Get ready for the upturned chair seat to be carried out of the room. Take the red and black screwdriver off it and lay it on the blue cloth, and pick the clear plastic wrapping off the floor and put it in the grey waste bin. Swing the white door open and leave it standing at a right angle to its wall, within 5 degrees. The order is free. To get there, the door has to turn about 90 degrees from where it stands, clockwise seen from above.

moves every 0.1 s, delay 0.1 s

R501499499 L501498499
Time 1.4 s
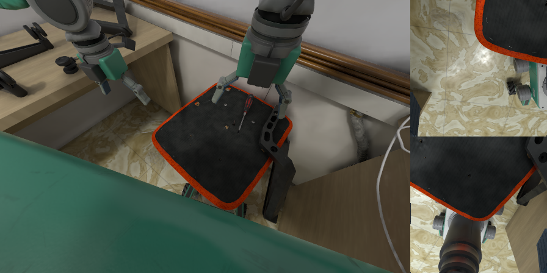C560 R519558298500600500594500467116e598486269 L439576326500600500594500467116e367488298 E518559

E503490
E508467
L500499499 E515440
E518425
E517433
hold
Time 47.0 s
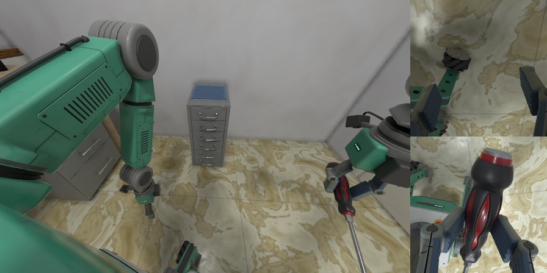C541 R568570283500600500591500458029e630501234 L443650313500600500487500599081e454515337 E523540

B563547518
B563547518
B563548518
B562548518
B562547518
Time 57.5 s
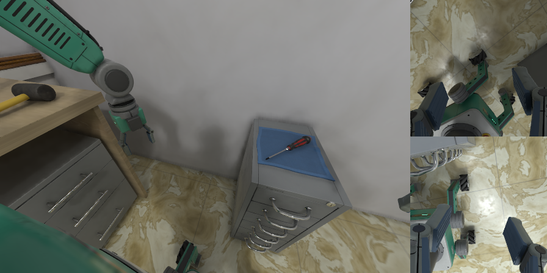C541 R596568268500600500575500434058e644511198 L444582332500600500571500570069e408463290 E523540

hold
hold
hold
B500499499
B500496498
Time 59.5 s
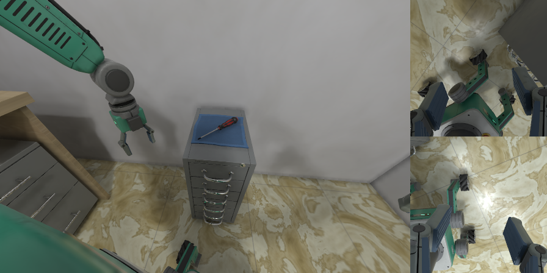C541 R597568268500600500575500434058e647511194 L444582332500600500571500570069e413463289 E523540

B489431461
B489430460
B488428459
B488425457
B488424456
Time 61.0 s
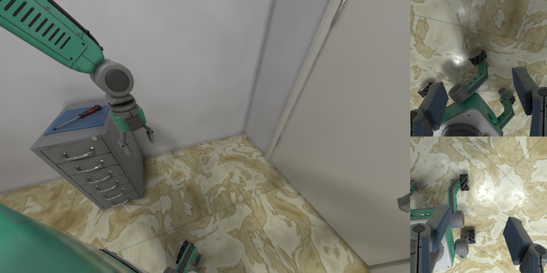C541 R596568268500600500575500434058e647511194 L444582332500600500571500570069e413463290 E523540

B488426458
B489428459
B489431460
B489433461
B490436463
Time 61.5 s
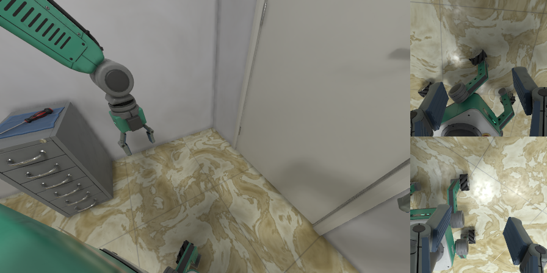C541 R596568268500600500575500434058e644511198 L444582332500600500571500570069e408463290 E523540

B491439465
B491442467
B492445469
B493449471
B493453473
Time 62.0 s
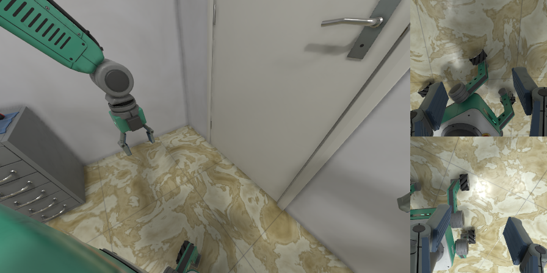C541 R596568268500600500575500434058e644511199 L444582332500600500571500570069e408463291 E523540

B493457475
B494461478
B495465480
B496470483
B497474485
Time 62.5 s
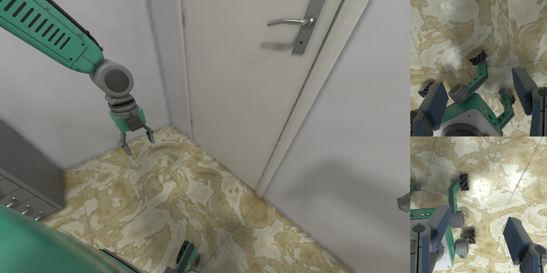C541 R596568268500600500575500434058e644511199 L444582332500600500571500570069e407463291 E523540

B498479488
B498484491
B498489493
B499493496
hold
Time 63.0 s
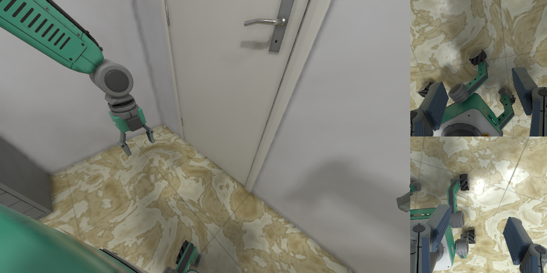C541 R596568269500600500575500434058e643511199 L443582332500600500571500570069e407463291 E523540

hold
hold
hold
hold
hold
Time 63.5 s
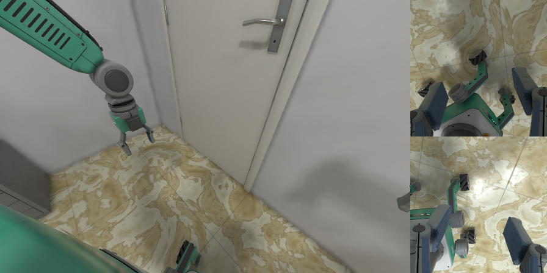C541 R596568268500600500575500434058e644511199 L444582332500600500571500570069e408463290 E523540

Le514496498
Le530492495
Le539490493
Le539492493
Le537495494
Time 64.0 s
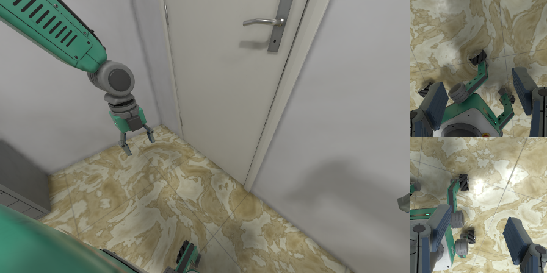C541 R596568268500600500575500434058e644511199 L444582332500600500571500570069e421459287 E523540

Le537497494
Le536499495
Le536500495
Le536502496
Le537504496
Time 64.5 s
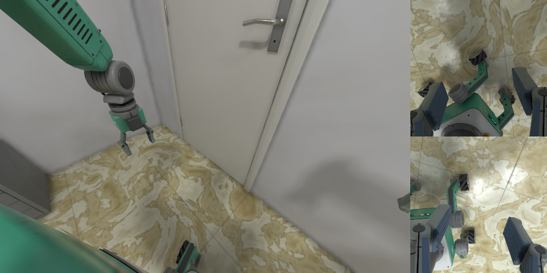C541 R596568268500600500575500434058e644511199 L444582332500600500571500570069e436458284 E523540

Le538506496
Le539508496
L500499500500500499495e538510496
L508497505503499498500e526507495
L518494511506498496500e510501495
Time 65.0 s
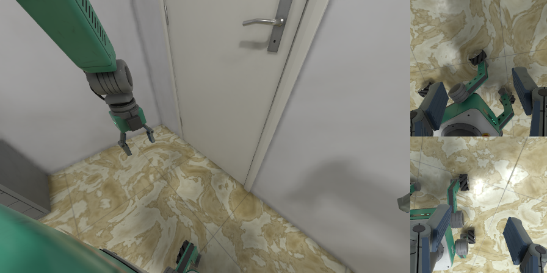C541 R596568268500600500575500434058e644511199 L444582332500600500571500570069e457462280 E523540

L531489520510496493500e500497493
L539486525513495491500
L544483529514495490500
L545480530515495490500
L544478529515495489500
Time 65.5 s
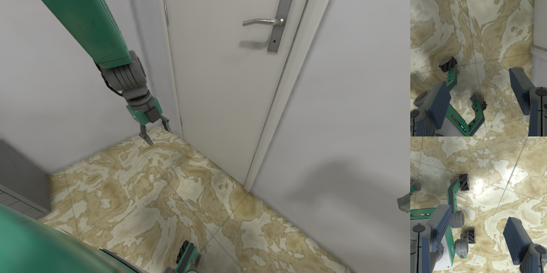C541 R596568268500600500575500434058e644511199 L460577342511598517566480573064e457460276 E523540

L543476529515495489500
L543473529515495489500
L542472529515495489500
L541469528516495489500
L539467527516494489500
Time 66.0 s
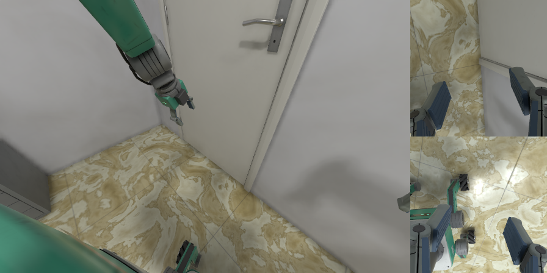C541 R596568268500600500575500434058e644511199 L483566356525587542553451569064e454459274 E523540

L538465526516494489500
L538464525515495489500
L537463525515495489500
L535461524516495489500
L534459522516495489500
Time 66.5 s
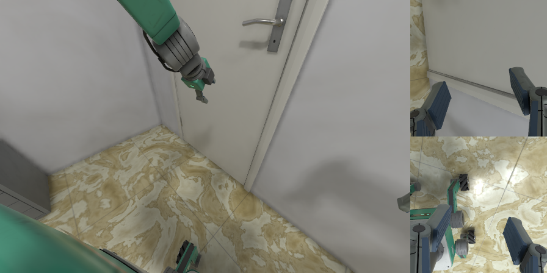C541 R596568268500600500575500434058e644511199 L505547370535565568533424556064e447459280 E523540

L532458520516495490500
L531458518516495490500
L530457517516495489500
L528456516515495489500
L526455514515495489500
